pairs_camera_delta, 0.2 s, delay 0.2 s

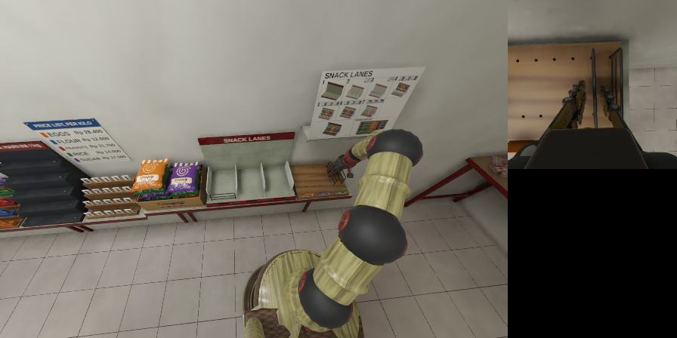R 501 24 1076, -2 38 93, 100 -8 5, 29. Base. Head -6 53. Camera 1790, 0 -60 -80

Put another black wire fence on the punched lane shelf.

position x=+0 y=+1 z=+0 rotation rx=-0.1 ry=-0.1 rz=+0.1 grip=-29
